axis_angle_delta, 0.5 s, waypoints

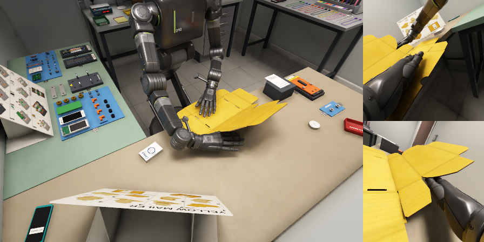R 612 -194 790, 9 49 -86, 53 71 46, 29, tips 52 105 75, 27 144 95, 4 153 102, -18 145 98, -40 121 88. L 362 -92 751, 15 -42 -89, -67 62 -41, 30, tips 55 -104 74, 27 -142 99, 4 -156 99, -18 -148 91, -40 -127 78. Base. Camera 948 -649 1524, -56 40 -73, 58 81 -1

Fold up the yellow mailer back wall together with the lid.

right position: -5.2 -0.3 0.7; rotation: -0.48 -0.06 0.87 24.6; gripper: 3.0; thumb: 0.7 -0.2 -0.1; index: 0.0 -0.1 0.2; middle: 0.0 -0.1 0.0; ring: 0.0 0.0 0.0; little: 0.0 0.2 -0.2
left position: -0.3 0.2 -1.2; rotation: 0.36 0.92 -0.15 4.2; gripper: 2.8; thumb: 0.0 0.0 0.0; index: 0.0 -0.1 -0.2; middle: 0.1 0.6 0.7; ring: 0.0 0.8 1.1; little: -0.2 0.9 1.1
base: 0.0 0.0 0.0
